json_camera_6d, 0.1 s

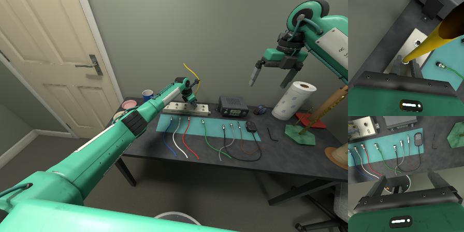R 374 -129 488, 0 72 69, 99 9 -9, 110. L 144 -82 856, 47 51 72, 33 66 -68, 25. Camera 597, 0 -72 -70
{"right": {"position": [0.374, -0.129, 0.488], "rotation": [0.124, -0.689, 0.714, 0.992, 0.086, -0.089], "gripper": 0.110}, "left": {"position": [0.144, -0.082, 0.856], "rotation": [0.818, -0.557, -0.143, 0.330, 0.659, -0.676], "gripper": 0.025}}

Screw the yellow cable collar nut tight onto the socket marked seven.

{"right": {"position": [0.373, -0.129, 0.488], "rotation": [0.123, -0.691, 0.713, 0.992, 0.084, -0.090], "gripper": 0.110}, "left": {"position": [0.143, -0.082, 0.854], "rotation": [0.627, -0.775, 0.075, 0.686, 0.504, -0.525], "gripper": 0.025}}
